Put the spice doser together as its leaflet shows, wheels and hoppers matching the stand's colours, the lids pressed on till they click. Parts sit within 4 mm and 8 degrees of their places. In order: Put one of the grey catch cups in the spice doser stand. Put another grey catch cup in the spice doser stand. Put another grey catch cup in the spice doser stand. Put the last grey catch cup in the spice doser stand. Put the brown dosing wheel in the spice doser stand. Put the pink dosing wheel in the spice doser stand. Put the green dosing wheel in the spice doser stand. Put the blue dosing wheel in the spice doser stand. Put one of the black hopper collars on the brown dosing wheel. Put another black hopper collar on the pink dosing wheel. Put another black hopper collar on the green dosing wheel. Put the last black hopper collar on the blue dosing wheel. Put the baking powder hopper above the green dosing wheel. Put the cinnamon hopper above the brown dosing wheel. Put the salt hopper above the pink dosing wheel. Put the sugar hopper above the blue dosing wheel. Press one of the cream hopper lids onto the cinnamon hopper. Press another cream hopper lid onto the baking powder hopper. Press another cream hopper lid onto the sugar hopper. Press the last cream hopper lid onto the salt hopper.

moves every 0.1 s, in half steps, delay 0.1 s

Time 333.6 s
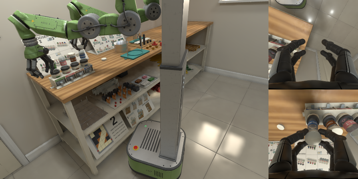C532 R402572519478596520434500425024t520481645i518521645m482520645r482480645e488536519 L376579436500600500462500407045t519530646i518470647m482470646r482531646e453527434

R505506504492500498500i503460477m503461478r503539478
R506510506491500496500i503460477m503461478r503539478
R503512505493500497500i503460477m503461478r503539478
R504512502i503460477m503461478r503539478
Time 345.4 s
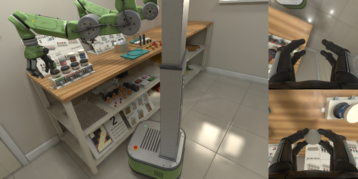C532 R407571548493600507433501426022t521482645i518520645m482520645r482478645e485531532 L376579436500600500462500407045t519530646i518470647m482470646r482531646e453527434

R438470381509500511500t497525487i501461478m501460477r501541477
R440476380507500512500i501461478m501460477r501541477
R439482378507500512500i501461478m501460477r501541477
R437488379507500512500i501461478m501460477r501541477
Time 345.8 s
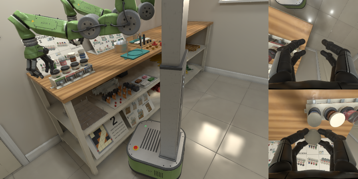C532 R394565523487598514433501426022t521482645i518520645m482520645r482479645e476528521 L376579436500600500462500407045t519530646i518470647m482470646r482531646e453527434

R438496381507498512500i502461478m502460477r502541477
R447512396505498509500i502461478m502460477r502541477
R458524418502500508500i502461478m502460477r502541477
R475536450i502461478m502460477r502541477
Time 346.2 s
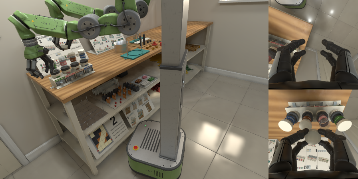C532 R381565499481596519433502426022t521482645i518520645m482520645r482479645e466523508 L376579435500600500462500407045t519530646i518470647m482470646r482531646e453527434

R489540478i502461478m502460477r502541477
R499528498499498503500i502461478m502460477r502541477
Ri502461478m502460477r502541477
Ri502461478m502460477r502541477
